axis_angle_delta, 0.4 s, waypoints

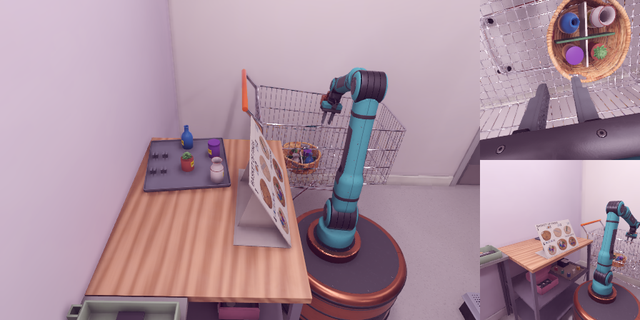R 290 -559 801, 12 7 -99, 87 47 14, 30. Base. Camera 50 1181 1692, 34 -74 -58, -90 -43 3

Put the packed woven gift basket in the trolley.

position: 0.0 0.0 10.7; rotation: 0.95 0.11 0.29 0.1
base: 0.0 0.0 0.0
